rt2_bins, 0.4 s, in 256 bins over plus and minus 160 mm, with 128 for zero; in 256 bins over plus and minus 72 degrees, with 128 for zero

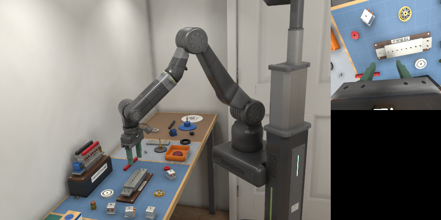R 209 513 97, 0 -1 -100, -55 84 -1, 60. Camera -888 990 688, 82 -48 -31, -53 -85 -7

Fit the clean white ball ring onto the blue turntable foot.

0 108 207 126 128 128 134 117
